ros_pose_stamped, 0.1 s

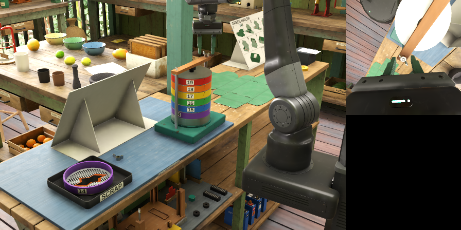R 503 -236 317, 0 0 -100, 84 54 0, 40. Camera -261 1218 796, 49 -77 -42, -84 -54 0
pose: {position: {x: 0.5031, y: -0.2363, z: 0.3172}, orientation: {x: -0.478, y: -0.878, z: 0.001, w: 0.002}}
gripper: {position: 0.0403}

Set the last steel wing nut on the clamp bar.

pose: {position: {x: 0.5040, y: -0.2349, z: 0.3344}, orientation: {x: -0.478, y: -0.878, z: 0.000, w: 0.002}}
